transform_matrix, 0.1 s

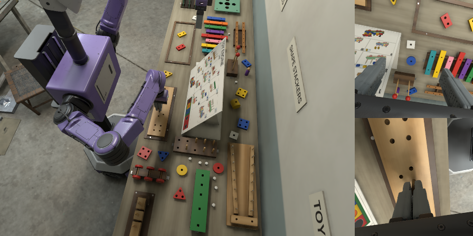R 386 -55 61, 0 0 -100, -100 1 0, 7. L 530 320 303, 0 0 -100, 0 100 0, 94. Base. Camera 551 -605 950, -6 49 -87, 99 14 1
right matrix: -0.008 -1.000 0.002 0.386 -1.000 0.008 0.000 -0.055 0.000 -0.002 -1.000 0.061; gripper: 0.007
left matrix: -1.000 0.000 0.000 0.530 0.000 1.000 0.000 0.320 0.000 0.000 -1.000 0.303; gripper: 0.094
base: 0.000 0.000 0.000

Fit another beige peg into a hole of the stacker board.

right matrix: 0.001 -1.000 0.002 0.386 -1.000 -0.001 0.000 -0.056 0.000 -0.002 -1.000 0.061; gripper: 0.022
